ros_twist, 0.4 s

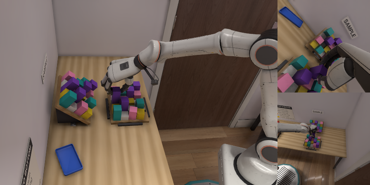R 704 -214 128, 14 -26 -95, 92 39 3, 30, tips 21 41 176, 33 92 178, 9 92 178, -15 61 79, -31 60 72. Base. Camera 511 641 892, 8 -75 -66, -97 -20 12

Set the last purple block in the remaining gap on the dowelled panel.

twist: {linear: {x: -0.001, y: 0.002, z: -0.037}, angular: {x: 0.00, y: 0.00, z: 0.00}}
gripper: {position: 0.015}
thumb: {thumb_x: 0.000, thumb_y: 0.000, thumb_z: 0.000}
index: {index_x: 0.000, index_y: 0.000, index_z: 0.000}
middle: {middle_x: 0.000, middle_y: 0.000, middle_z: 0.000}
ring: {ring_x: 0.000, ring_y: 0.000, ring_z: 0.000}
little: {little_x: 0.000, little_y: 0.000, little_z: 0.000}
cmd_vel: {linear: {x: 0.000, y: 0.000}, angular: {z: 0.000}}
